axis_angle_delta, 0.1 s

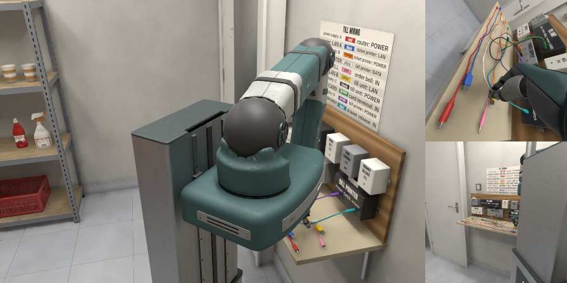R 39 411 932, 30 16 -94, -46 89 0, 0, tips 14 43 125, 19 52 126, 7 44 67. Base. Camera 341 -522 1664, -53 74 -41, 82 57 -3

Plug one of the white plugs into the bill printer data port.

position: -0.3 -0.1 2.8; rotation: -0.25 0.60 -0.76 3.9; thumb: 0.2 0.8 -0.2; index: 0.0 -1.0 -0.3; middle: 0.0 0.1 -0.2
base: 0.0 0.0 0.0
